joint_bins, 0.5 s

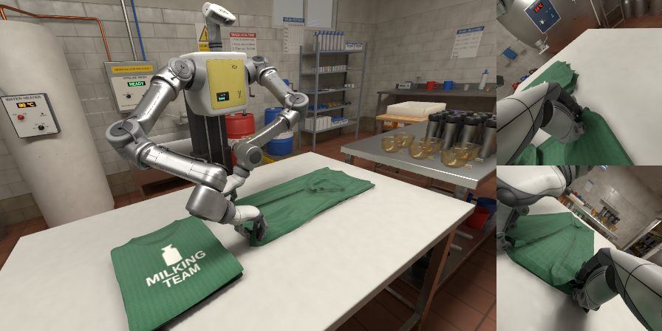R joints 31 55 -43 82 109 -56 -74, 591 -322 836, 3 17 -98, 20 97 17, 3, tips 18 44 132, 24 62 134, 6 63 134, -11 60 131. L joints 67 0 -97 82 65 -33 0, 412 -284 837, 0 0 -100, 20 98 0, 2, tips 18 -45 132, 24 -63 135, 6 -64 135, -11 -60 132. Torso joints 845. Base. Camera 1027 -695 1308, -70 61 -37, 67 74 -7

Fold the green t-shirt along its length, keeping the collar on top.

137 140 118 154 118 135 159 0 128 129 128 128 128 128 128 128 128 128 127 128 135 143 135 155 119 119 142 0 128 127 128 129 129 127 128 129 128 128 128 128 129 128 128 128
